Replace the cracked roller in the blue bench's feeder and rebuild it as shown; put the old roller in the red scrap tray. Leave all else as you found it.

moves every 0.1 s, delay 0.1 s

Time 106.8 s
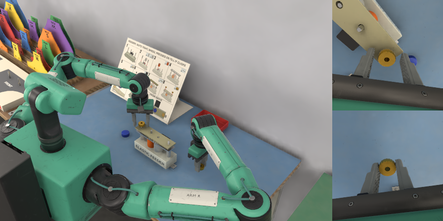C536 R535741490499600500433500426028e561690401 L473734546500600500400500505046e388681585

R499488500 L505498500500493500500
L509498501500485500500
R499499499 L506498508500481500500
L501499516500481500500e496496500
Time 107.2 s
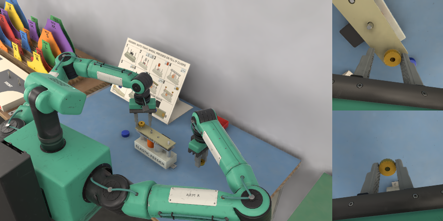C536 R535737490499600500433499426028e561689402 L475733547499600500400499491047e390681585

L504499519501481499500
L509499517501481499500
L514499510500481499500
L514499504500481499500
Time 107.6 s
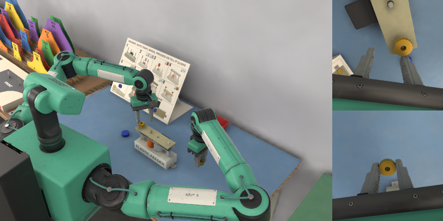C536 R535737490500600500433499426028e561689402 L477733554499600500407499464047e389679585

L510499497500481499500
L508499490500480499500
L506499486500480499500e511494494
L503499486500481500500e508494495
